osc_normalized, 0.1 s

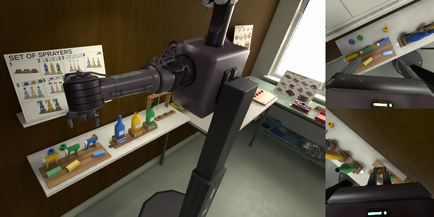R 570 -221 1080, 24 23 -94, 70 -71 0, 14. L 423 397 1050, 23 -13 -97, -50 -87 0, 110. Base. Camera -351 731 1691, 55 -65 -53, -70 -70 13

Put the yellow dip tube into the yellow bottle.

[-0.005, 0.006, 0.135, 0.000, 0.000, 0.000, 0.99, 0.000, -0.002, 0.001, 0.000, 0.000, 0.000, -1.00, 0.000, 0.000, 0.000]
